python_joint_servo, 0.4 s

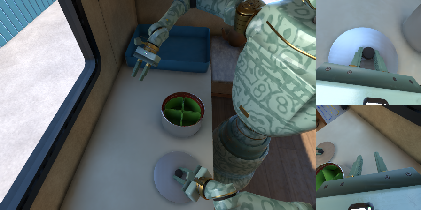R joints 84 79 -87 117 -119 38 6, 534 -306 208, 66 38 -65, 51 -86 0, 34. L joints 29 35 -38 98 -130 58 -49, 510 114 31, 37 -67 -65, -87 -49 1, 31. Torso joints 311. Base. Camera 635 270 756, -19 -57 -80, -93 36 -3
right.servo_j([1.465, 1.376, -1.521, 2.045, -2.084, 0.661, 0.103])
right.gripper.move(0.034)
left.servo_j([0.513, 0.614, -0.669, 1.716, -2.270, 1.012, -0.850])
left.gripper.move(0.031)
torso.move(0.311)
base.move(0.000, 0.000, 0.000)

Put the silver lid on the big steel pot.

right.servo_j([1.465, 1.377, -1.521, 2.046, -2.084, 0.661, 0.103])
left.servo_j([0.526, 0.626, -0.668, 1.746, -2.280, 1.034, -0.824])
left.gripper.move(0.021)
